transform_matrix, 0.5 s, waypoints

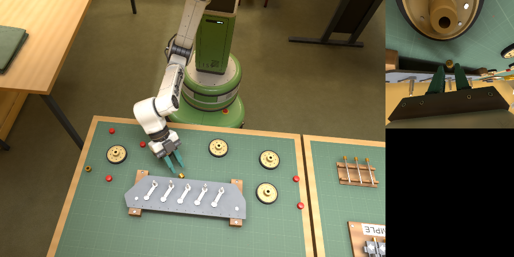R 794 -10 42, 45 50 -75, -74 67 0, 26. Base. Camera 1162 107 949, -50 -9 -86, -20 98 1
matrix: -0.498 -0.744 0.445 0.794 -0.556 0.668 0.495 -0.010 -0.666 -0.001 -0.746 0.042; gripper: 0.026
base: 0.000 0.000 0.000

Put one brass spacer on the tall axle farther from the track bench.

matrix: -0.501 -0.737 0.453 0.809 -0.549 0.675 0.492 0.006 -0.669 -0.002 -0.743 0.020
